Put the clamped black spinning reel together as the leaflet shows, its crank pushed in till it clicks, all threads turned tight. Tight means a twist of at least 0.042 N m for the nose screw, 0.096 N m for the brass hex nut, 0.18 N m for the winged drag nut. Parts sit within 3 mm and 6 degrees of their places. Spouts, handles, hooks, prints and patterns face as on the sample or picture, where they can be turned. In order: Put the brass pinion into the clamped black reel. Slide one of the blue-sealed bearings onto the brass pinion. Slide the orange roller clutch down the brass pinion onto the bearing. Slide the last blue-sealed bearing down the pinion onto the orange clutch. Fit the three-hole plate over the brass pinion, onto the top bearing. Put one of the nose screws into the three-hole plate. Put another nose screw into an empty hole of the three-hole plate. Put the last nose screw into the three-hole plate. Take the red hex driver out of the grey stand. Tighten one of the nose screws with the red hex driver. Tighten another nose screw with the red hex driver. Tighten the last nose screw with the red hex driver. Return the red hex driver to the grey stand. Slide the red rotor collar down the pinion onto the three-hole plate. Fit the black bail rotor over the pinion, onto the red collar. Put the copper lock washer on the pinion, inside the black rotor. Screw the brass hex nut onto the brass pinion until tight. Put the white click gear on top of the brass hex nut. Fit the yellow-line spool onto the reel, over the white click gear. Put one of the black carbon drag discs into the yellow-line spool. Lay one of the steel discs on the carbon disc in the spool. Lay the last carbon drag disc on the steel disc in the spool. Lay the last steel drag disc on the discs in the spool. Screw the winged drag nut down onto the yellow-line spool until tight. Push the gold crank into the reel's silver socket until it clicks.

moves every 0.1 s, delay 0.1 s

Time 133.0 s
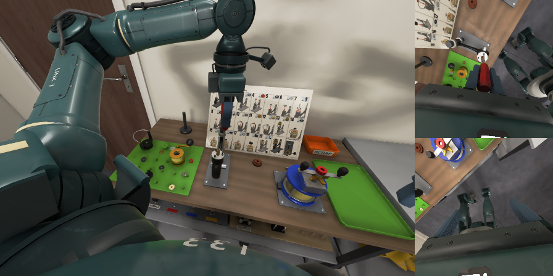C540 R576546263500600500579500439110e617504202 L513555330500600500489500401023e439512338 E537540

L500502501500554500500
L500502501500554500500
L500502500501554500500e502507503
L500502500501554500500
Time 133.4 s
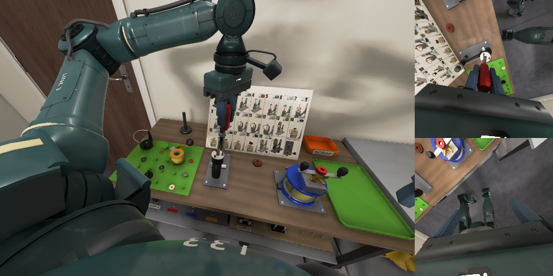C540 R576546263500600500579500439110e617504202 L514555330500600499420500440023e440516339 E537540

L500502500500553500500
L500502501500553500500e502506502
L500502500500555500500
L500502500501555500500
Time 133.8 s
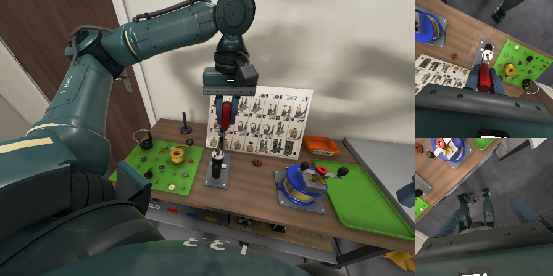C540 R576546263500600500579500439110e617504202 L514555330500600500401500517023e441518340 E537540

L500502500500554500500e502505502
L500502500500554500500
L500502500500554500500
L500501500500554500500
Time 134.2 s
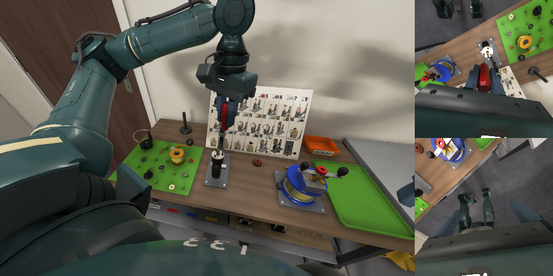C540 R576545263500600500579500439110e617504202 L514555330500600500445500583023e442521342 E537540

L500501500500550500500e502506502
L500501500500531500500
hold
hold
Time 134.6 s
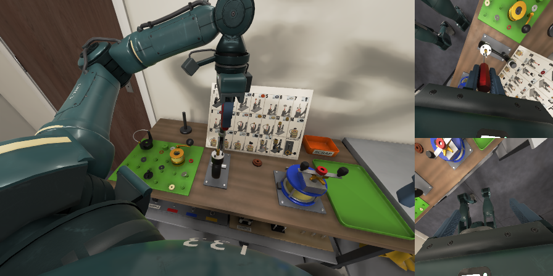C540 R576546263500600500579500439110e617504202 L514555330500600500500500600023e443524342 E537540

hold
L500499500500500500500
L500496500
L500494500
L500494500
hold
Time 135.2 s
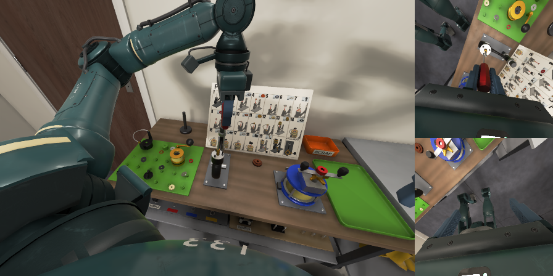C540 R576546263500600500579500439110e617504202 L514554330500600500500500600023e443523342 E537540

L500499500500496500500
L500500500500478500500
L500500500500457500500e498491497
L500500500500448500500
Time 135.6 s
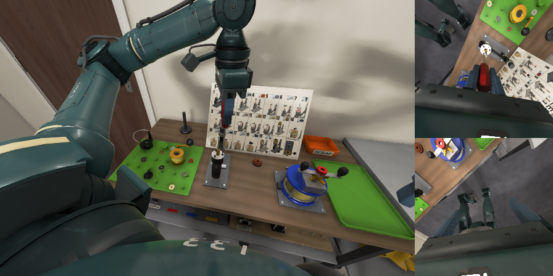C540 R576546263500600500579500439110e617504202 L514553330500600500485500599023e443523342 E537540

L500500500500447500500
L500500500499447500500e498493497
L500500501499447500500
L500499500500446500500
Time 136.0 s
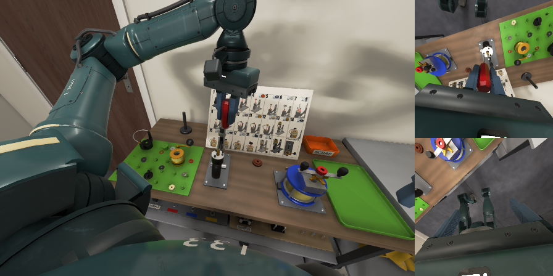C540 R576546263500600500579500439110e617504202 L514553330500600500419500559023e442519341 E537540

L500500500500446500500e498492497
L500500500500447500500
L499500500500447500500
L499500500499447500500e498492496
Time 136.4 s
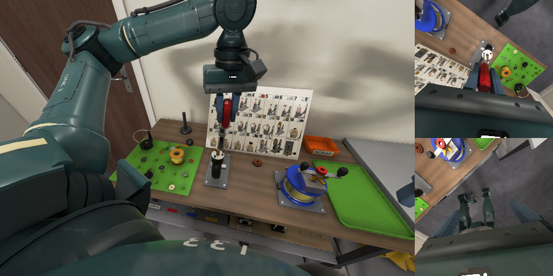C540 R576546263500600500579500439110e617504202 L514553330500600500402500480023e441516340 E537540

L500500500499446500500
L500499500500446500500
L500500500500446501500e498492496
L500500500500446500500
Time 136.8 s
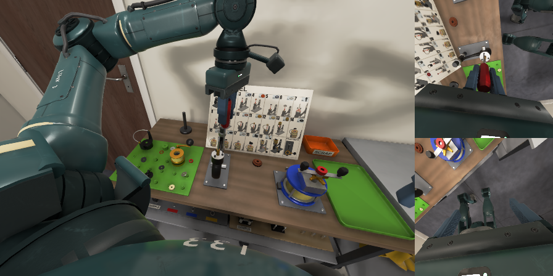C540 R576546263500600500579500439110e617504202 L513553330500600500447500415023e440513338 E537540

L500499500500446500500
L499500500499447500500e498491496
L500500500499446500500
L500500499500446500500
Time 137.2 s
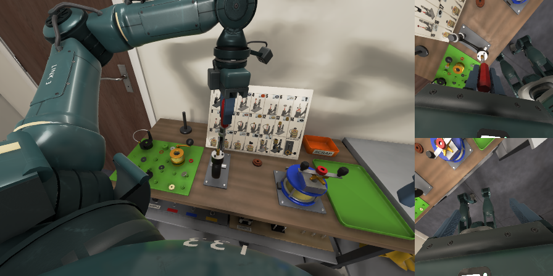C540 R576546263500600500579500439110e617504202 L513553330500600500526500403023e439510336 E537540

L500500499500446500500e498491494
L500500500500446500500
L500499500500446500500
L501500500500447500500e499489494
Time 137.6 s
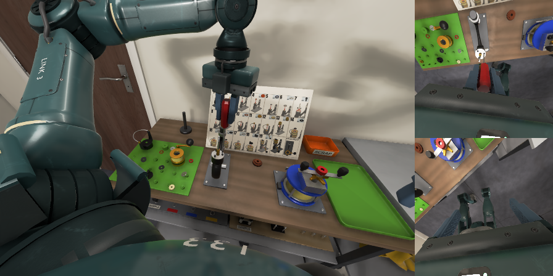C540 R576546263500600500579500439110e617504202 L513553330500600500588500453023e439506334 E537540

L501500500500447500500
L500499499500446500500
L500500500500450500500e499490493
L500500500500469500500
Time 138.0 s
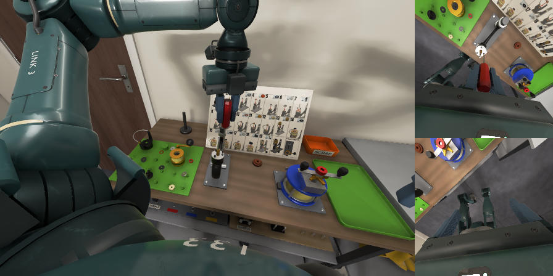C540 R576546263500600500579500439110e617504202 L514553330500600500595500532023e438502332 E537540

hold
hold
L500500500500500500500
hold
hold
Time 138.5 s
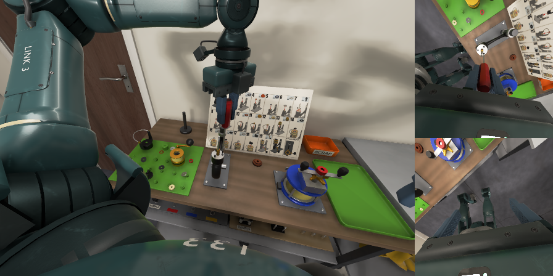C540 R576546263500600500579500439110e617504202 L514553330500600500582500557023e438500330 E537540

hold
L500502501
L500505501
L500508500500504500500
L500506500500523500500
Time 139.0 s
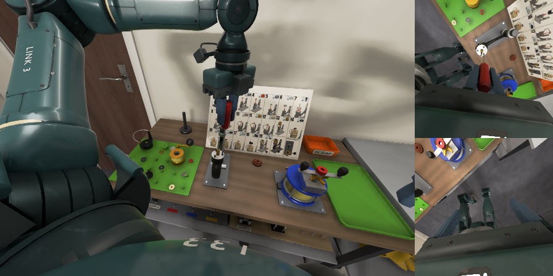C540 R576546263500600500579500439110e617504202 L514555330500600500583500556023e438500331 E537540

L499502500500542500500
L499501501500551500500e499509505
L499502501500554500500
L500502501501554500500
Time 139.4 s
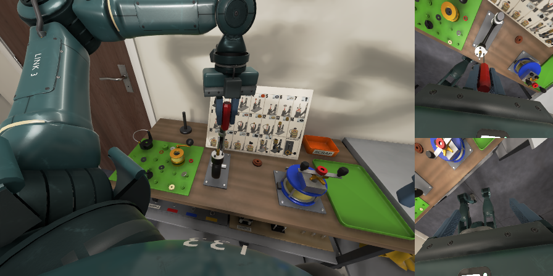C540 R576546263500600500579500439110e617504202 L513555330500600499600500497023e438503333 E537540

L500502501501554500500e501508505
L500502501500553500500
L500502501500554500500
L500502501500554500500e501508504
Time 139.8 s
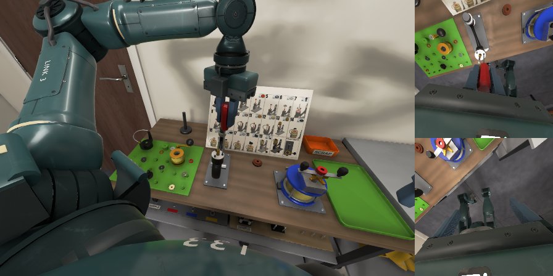C540 R576546263500600500579500439110e617504202 L514555330500600499566500425023e439508335 E537540

L500502501501554500500
L500502501501554500500
L500502501500553500500e501508504
L500502501500554500500
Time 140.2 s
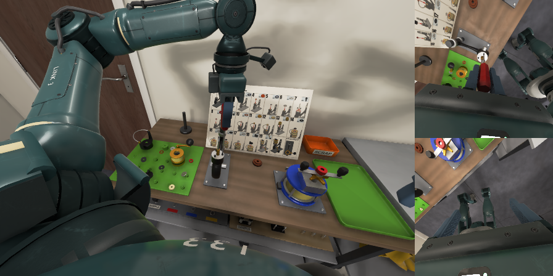C540 R576545263500600500579500439110e617504202 L514555330500600499491499400023e439511337 E537540

L500502501501554500500
L500502501501554500500e502506503
L500502501500554500500
L500502501500554500500
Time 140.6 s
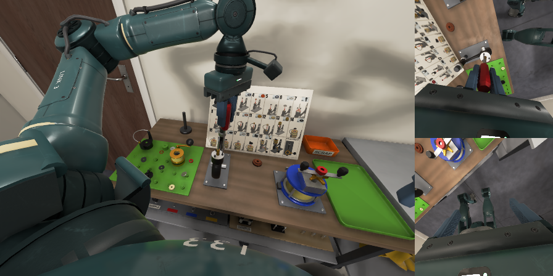C540 R576546263500600500579500439110e617504202 L514555330500600500421500439023e440514339 E537540

L500501501500554500500e502507503
L500501500501554500500
L500501500501554500500
L500501500500554500500e501505502
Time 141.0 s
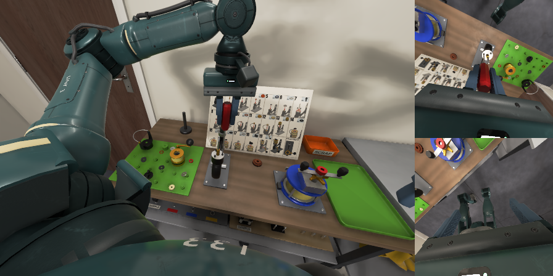C540 R576546263500600500579500439110e617504202 L514555330500600500401500516023e441518340 E537540

L500501501500554500500
L500501500500554500500
L500501500500553500500
L500501500500554500500e501506502
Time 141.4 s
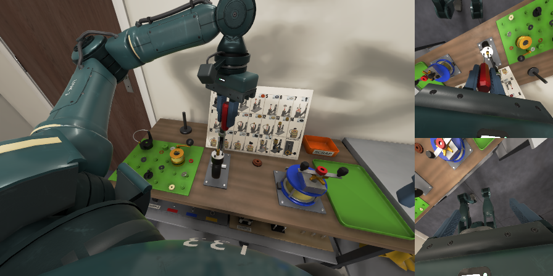C540 R576546263500600500579500439110e617504202 L514555330500600500444500583023e442521341 E537540

L500501500500550500500
L500501500500530500500
L500501500500511500500
hold
